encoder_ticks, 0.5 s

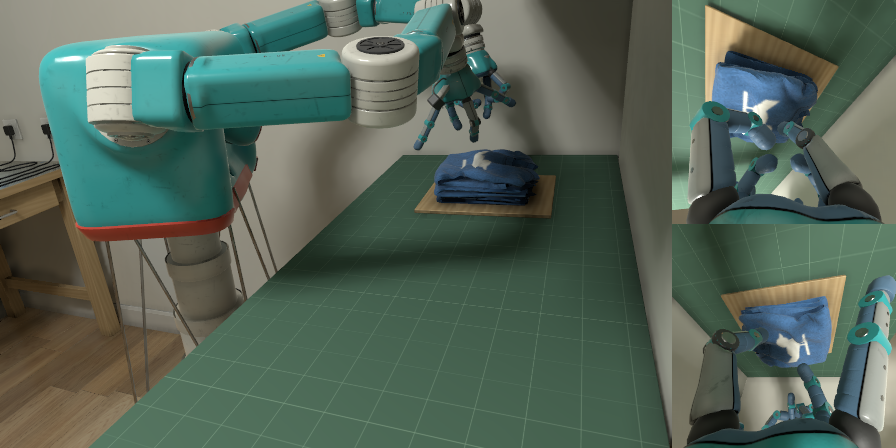R joints 86 23 -58 77 73 -86 -32, 544 15 167, 23 21 -95, -20 96 17, 50, tips 0 -31 123, 95 0 110, 0 32 123, -97 0 108. L joints 100 42 -92 64 -68 67 81, 623 156 166, 17 -21 -96, 74 67 -1, 6, tips 0 0 123, 19 0 91, 0 -19 91, -19 0 91. Torso joints 378. Base. Camera 305 -949 393, -2 93 -37, 99 -2 -11
3027,2304,1391,2921,2882,1067,1679,50,0,-31,123,95,0,110,0,32,123,-97,0,108,3185,2528,1000,2777,1273,2813,2966,6,0,0,123,19,0,91,0,-19,91,-19,0,91,378,0,0,2048

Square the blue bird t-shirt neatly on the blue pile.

3027,2304,1391,2921,2882,1067,1679,50,0,-32,123,97,0,108,0,32,123,-97,0,108,3120,2512,1043,2668,1317,2801,2841,6,0,0,123,20,0,91,0,-19,91,-19,0,91,378,0,0,2048
